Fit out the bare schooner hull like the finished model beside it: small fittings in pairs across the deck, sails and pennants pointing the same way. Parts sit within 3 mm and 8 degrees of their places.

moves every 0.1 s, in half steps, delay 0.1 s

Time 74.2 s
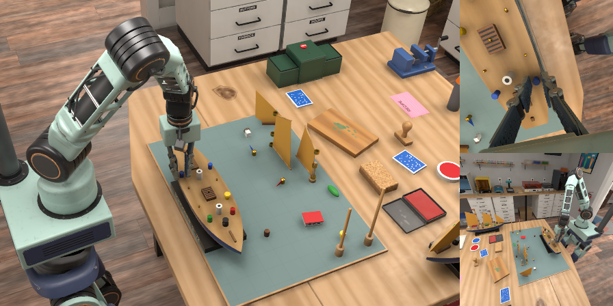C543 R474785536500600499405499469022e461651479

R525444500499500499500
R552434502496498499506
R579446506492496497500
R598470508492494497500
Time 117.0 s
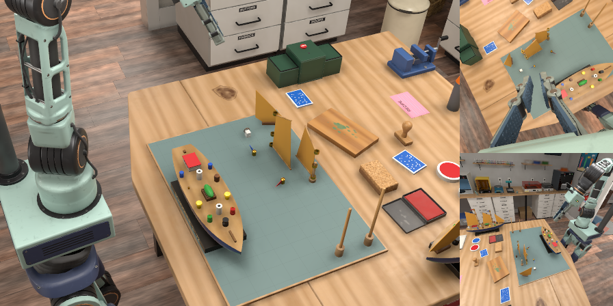C543 R497701572543590502513496401017e416635499

R533572548497504508500e537518575
R536578540498504513500e546522567
R536580534501502513500e547526557
R534580529501502513500e549528547
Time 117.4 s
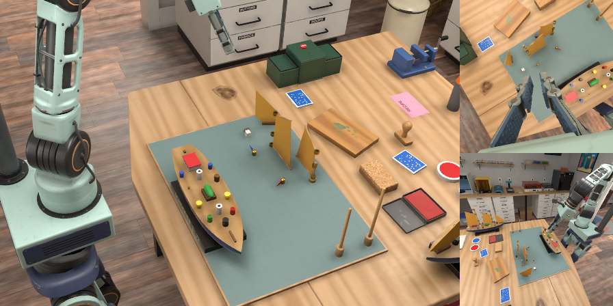C543 R504716583537593497510493401017e423639517

R531576523503504514500e552528539
R530570519504504513500e552526530
R525564514504504513500e548524520
R520556512506504511500e544522516
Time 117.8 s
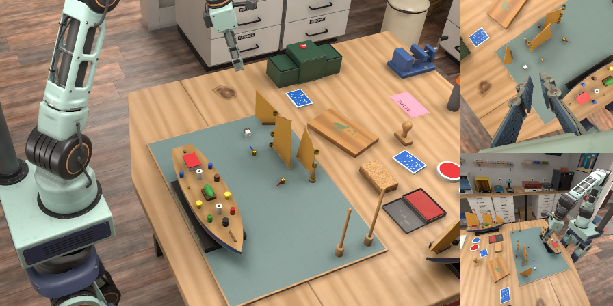C543 R511733589527596498508495400017e435645527

R517548509504504510500e538520510
R513538504504504507500
R510528502503502506500
R506516500503502503500
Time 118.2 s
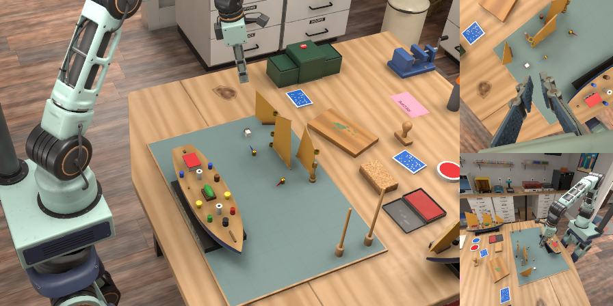C543 R515744591519598500505499400017e443650530

hold
R500500500
hold
hold
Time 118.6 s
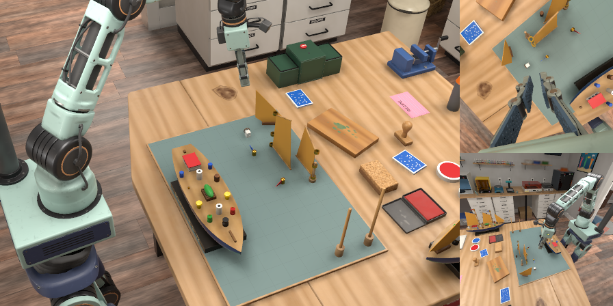C543 R516746591518598501504500400017e445651530

R511506514
R525514529
R542534549500500503500
R552552561
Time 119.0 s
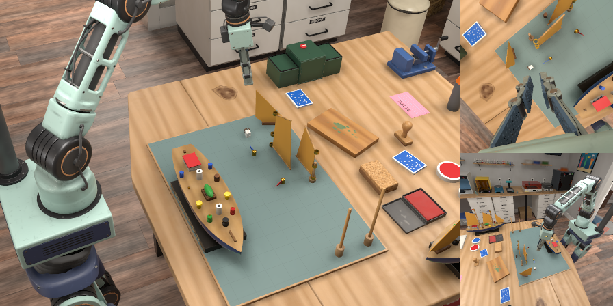C543 R519748595518598501504500400017e447654533

R557564570
R556566568
R553572563
R548578554
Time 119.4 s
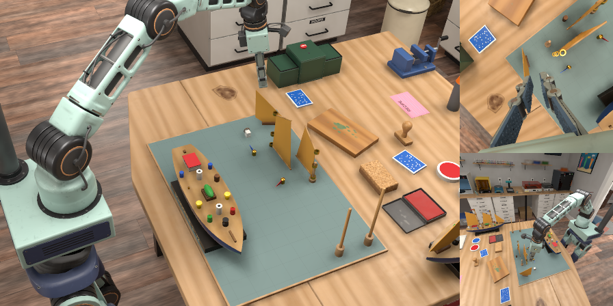C543 R532762609516599500504499400017e459672546

R534580540
R520570523
R510548510
R504530504
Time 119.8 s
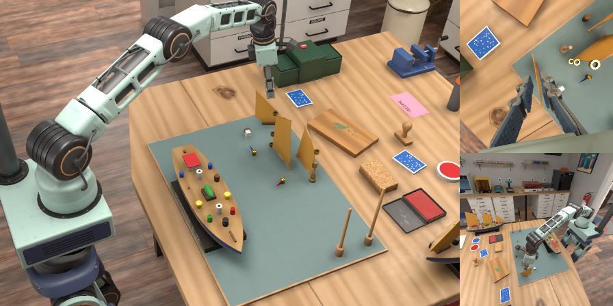C543 R538779617516599500504499400017e466693554

R501514501
hold
hold
hold
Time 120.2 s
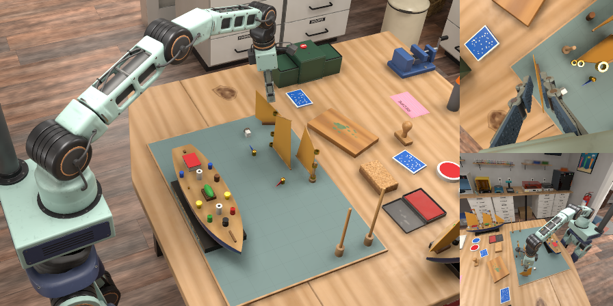C543 R538781617517599501504500400017e467694554

R500518500
R500538500
R500554500
R497556500
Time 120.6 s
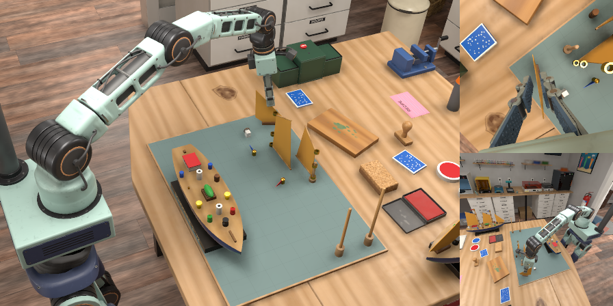C543 R538787617517599501504500400017e467696554

R497548500
R500534500
R501518499
hold
